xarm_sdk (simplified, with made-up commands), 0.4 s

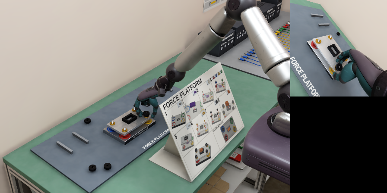R 620 13 66, -2 -1 -100, 93 36 -2, 36, tips 15 21 124, 24 72 125, 6 72 125, -10 40 66, -22 39 60. Base. Camera -165 1018 951, 53 -67 -53, -78 -62 1
arm.set_servo_cartesian([619.9, 12.8, 65.9, -178.6, -0.1, 111.0])
arm.set_gripper_position(316)
arm.move_thumb(14.7, 21.4, 123.9)
arm.move_index(23.9, 72.2, 125.1)
arm.move_middle(5.9, 72.0, 125.1)
arm.move_ring(-9.9, 40.2, 65.7)
arm.move_little(-21.5, 39.0, 59.5)
base.move(0.0, 0.0, 0.0)

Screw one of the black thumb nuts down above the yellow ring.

arm.set_servo_cartesian([624.1, 6.9, 71.3, -180.1, 0.0, 160.9])
arm.set_gripper_position(319)
arm.move_thumb(14.8, 21.4, 123.9)
arm.move_index(23.4, 72.6, 125.7)
arm.move_middle(5.9, 72.5, 125.4)
arm.move_ring(-9.9, 40.4, 65.7)
arm.move_little(-21.5, 39.6, 59.1)
base.move(0.0, -0.1, 0.0)
